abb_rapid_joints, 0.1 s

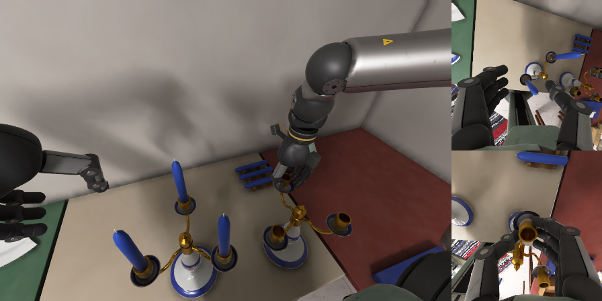R joints 148 56 -137 131 -74 25 -125, 402 -303 211, 0 1 -100, 19 -98 -1, 24, tips 0 -19 144, 23 18 146, 0 23 147, -23 17 145. L joints 156 43 -95 137 -73 43 -70, 350 120 402, 32 -13 -94, 9 -98 17, 64, tips 0 42 145, 23 -40 147, 0 -40 147, -23 -40 147. Torso joints 686. Base. Camera 132 -29 621, 71 -25 -66, -34 -94 0
T_ROB_R: MoveAbsJ [148.3,55.5,-137.3,130.6,-74.0,25.2,-125.3], vmax, fine, tool0;
T_ROB_R: g_MoveTo 23.8;
T_ROB_R: Set_thumb [0.0,-19.0,144.3];
T_ROB_R: Set_index [23.0,17.7,145.9];
T_ROB_R: Set_middle [0.0,22.6,147.1];
T_ROB_R: Set_ring [-23.0,16.9,145.4];
T_ROB_L: MoveAbsJ [156.2,43.0,-95.0,136.5,-73.1,42.6,-70.2], vmax, fine, tool0;
T_ROB_L: g_MoveTo 64.4;
T_ROB_L: Set_thumb [0.0,41.7,145.0];
T_ROB_L: Set_index [23.0,-39.9,146.6];
T_ROB_L: Set_middle [0.0,-40.4,146.9];
T_ROB_L: Set_ring [-23.0,-39.8,146.8];
Set_torso [686.0];
Set_base [0.0,0.0,0.0];

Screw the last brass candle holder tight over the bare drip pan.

T_ROB_R: MoveAbsJ [147.4,55.0,-136.4,130.1,-73.9,25.7,-97.0], vmax, fine, tool0;
T_ROB_R: g_MoveTo 8.6;
T_ROB_R: Set_thumb [0.0,-9.0,140.3];
T_ROB_R: Set_index [23.0,13.9,144.8];
T_ROB_R: Set_middle [0.0,11.6,144.1];
T_ROB_R: Set_ring [-23.0,13.9,144.4];
T_ROB_L: MoveAbsJ [156.2,43.1,-95.0,136.4,-73.1,42.7,-70.4], vmax, fine, tool0;
T_ROB_L: g_MoveTo 64.5;
T_ROB_L: Set_thumb [0.0,41.6,145.0];
T_ROB_L: Set_index [23.0,-40.2,146.7];
T_ROB_L: Set_middle [0.0,-40.7,146.9];
T_ROB_L: Set_ring [-23.0,-39.3,146.9];
